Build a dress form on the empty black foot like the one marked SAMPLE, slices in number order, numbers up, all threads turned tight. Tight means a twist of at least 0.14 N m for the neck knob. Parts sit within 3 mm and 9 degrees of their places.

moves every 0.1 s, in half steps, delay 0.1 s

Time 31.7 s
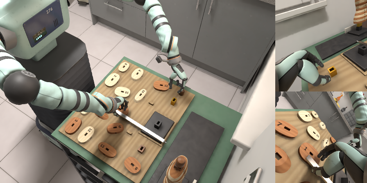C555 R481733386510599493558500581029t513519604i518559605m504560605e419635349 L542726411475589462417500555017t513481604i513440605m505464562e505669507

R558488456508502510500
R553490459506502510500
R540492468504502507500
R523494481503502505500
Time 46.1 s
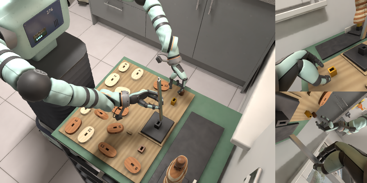C555 R520697372585498448552506585010t513527605i518550605m503549605e425640354 L542726411475589462417500555017t513481604i513440605m505464562e505670507

R499516498497500505500
R499514498497500505500t498505498i500498499
R496510499499500504500t499507498i500496499m500497499
R496506499499500504500t499509498i500495499m500496499e497514495
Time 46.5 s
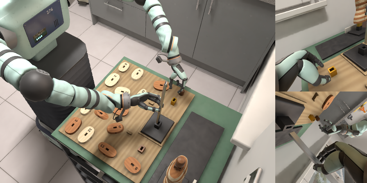C555 R520701372585500448552510585011t513527604i518551605m504550605e426641355 L542726411475589462417500555017t513481604i513440605m505464562e505670507

Rt500511497i500493498m500495498
hold
R498496501t500509497i499495499
Rt500507498i499497499m500496498
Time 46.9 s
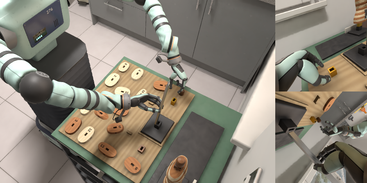C555 R520703372585502448552511585010t512528604i518550605m504550606e425642354 L542726411475589462417500555017t513481604i513440605m505464562e505669507

Rt500505498i499498499
Rt500504499m500497499
R496496499500500498500
R498498500503500497500t499507498i500496499
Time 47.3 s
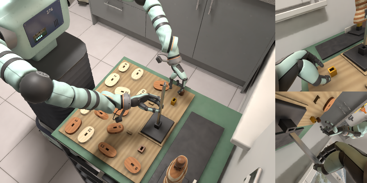C555 R520703372585502448552511585010t513527604i518550605m504549605e425642354 L542726411475589462417500555017t513481604i513440605m505464562e505670507

R498498500503500497500t499509498i500495499m500496499
R498498501503500495500
R498498501505500495500m500496498
R500498500505500495500t500507498i500497499
